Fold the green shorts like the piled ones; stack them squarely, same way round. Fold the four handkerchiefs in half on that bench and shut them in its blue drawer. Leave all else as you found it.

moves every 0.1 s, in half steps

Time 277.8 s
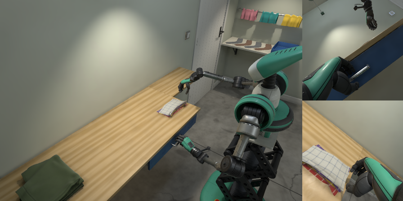C534 R572737638496600493417500555036t515521624i521572625m504573625r488573621l472575609e677709628 L559785544447556564536583457031t515476625i521430625m504430625r487429621l472428609e610728438

L498502501t500494500i500505500m500505500r500505500l500505500
L498502504t500494500i500505500l500505500
Lt500494500i500505500m500505500r500505500l500505500
L500502503t500495500i500506500m500505500r500505500l500505500
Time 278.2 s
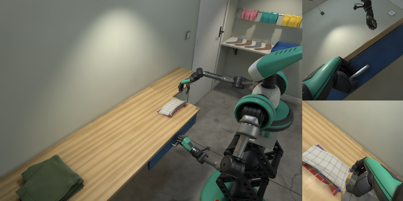C534 R572737638496600493417500555036t515521624i521572625m504573625r488573621l472575609e677709628 L558786545447556564536583457020t515470625i521435626m504435625r487434621l472433609e610728439

L500502503t500495500i500505500m500505500r500505500l500505500
L498502504t500495500i500506500m500505500r500505500l500505500
Lt500495500i500506500m500505500r500505500l500505500
Lt499495500i500506500m500505500r500505500l500505500
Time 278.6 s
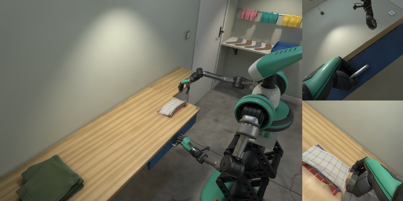C534 R572737638496600493417500555036t515521624i521572625m504573625r488573621l472575609e677709628 L558786545447556564536583457007t516464625i521442626m504441625r487441622l472439609e610729440

L500500500t499495500i500506500m500505500r500505500l501505500
Lt500499499i500501499m500505500r500505500l501505500
Lm500505500r500505500l500505500
Lt501484494i499511496m500502498r500506500l500506500
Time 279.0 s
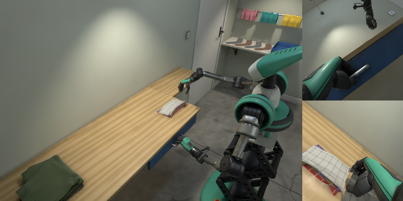C534 R572737638496600493417500555036t515521624i521572625m504573625r488573621l472575609e677709628 L558786545447556564536583457003t515462625i521443626m504447626r487446622l473445609e610729440

Lt503472489i499517494m500504497l500504500
Lt504464482i498522491m501506496l501502499
Li498522490l502503499
Lt503468483
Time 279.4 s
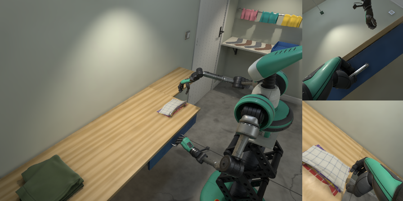C534 R572737638496600493417501555036t515521624i521572625m504573625r488573621l472575609e677709628 L558787545447556564536583457000t516457624i522445626m505450623r487451622l472447609e610729440

L503494500500500503500m500504498
L503492497t503470484i499522490l502504498
L503492497
Lt504468483i499521491l501502499
L505492496
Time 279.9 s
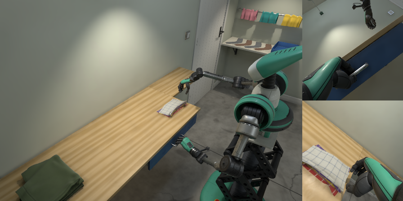C534 R571737638496600493417501555036t515521624i521572625m504573625r488573621l472575609e677709628 L558787545447556564535583456000t516457623i521445626m505451623r487451622l472448609e610729440

L511492494
L515492490
L518492488
L523492487
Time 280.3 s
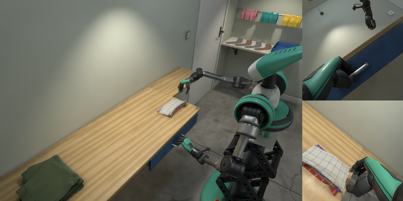C534 R571737638496600493417501555036t515521624i521572625m504573625r488573621l472575609e677709628 L559787544447556564535583457000t517457623i523445626m505451623r487451622l472448609e610728439

L526492484
L527492483
L527492483
L526492484
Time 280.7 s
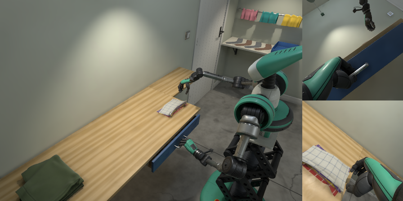C534 R571737638496600493417501555036t515521624i521572625m504573625r488573621l472575609e677709628 L564787541447556564535583457000t517457623i523445626m505451623r487451622l472448609e612727436

L526492484
L526492484
L529492484
L529492484
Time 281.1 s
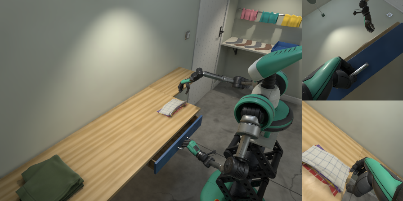C534 R571737638496600493417501555036t515521624i521572625m504573625r488573621l472575609e677709628 L568787537447556564535583457000t517457623i523445626m505451623r487451622l472448609e613725433

L529492484
L529492484
L529492484
L529492484
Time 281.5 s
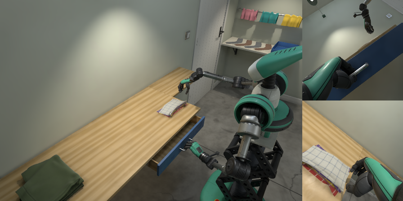C534 R571737638496600493417501555036t515521624i521572625m504573625r488573621l472575609e677709628 L572787534447556564535583457000t517457623i523445626m505451623r487451622l472448609e614723431

L529492484
L529492484
L527492486
L527492486
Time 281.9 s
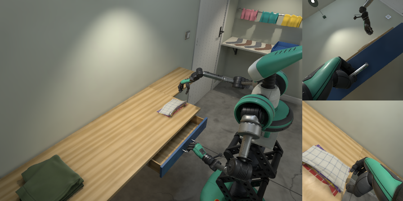C534 R571737638496600493417501555036t515521624i521572625m504573625r488573621l472575609e677709628 L576787531447556564535583457000t517457623i523445626m505451623r487451622l472448609e615722429

L529492484
L530490486
L530490486
L530492486
